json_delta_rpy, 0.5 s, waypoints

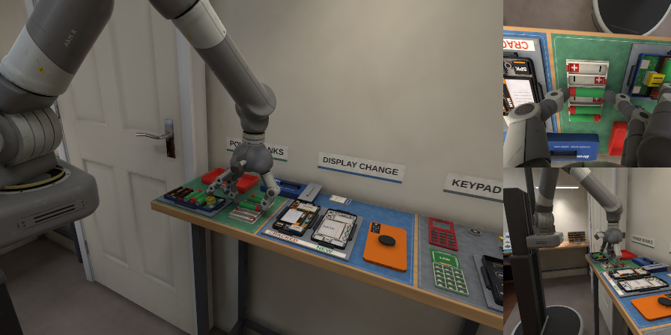R 481 -266 32, 0 3 -100, -16 99 3, 59, tips 0 -43 175, 30 122 159, 0 39 177, -30 102 174. Base. Camera -101 -705 406, 75 56 -35, 61 -79 2

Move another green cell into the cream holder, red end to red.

{"arm": {"position": {"x": -0.3, "y": -0.1, "z": -10.9}, "rotation": {"roll": 0.1, "pitch": 0.0, "yaw": 0.0}, "grip": 0.29, "thumb": {"thumb_x": 0.0, "thumb_y": 16.6, "thumb_z": -2.9}, "index": {"index_x": 0.0, "index_y": 4.0, "index_z": -4.0}, "middle": {"middle_x": 0.0, "middle_y": -24.6, "middle_z": -5.9}, "ring": {"ring_x": 0.0, "ring_y": 4.0, "ring_z": -2.0}}}
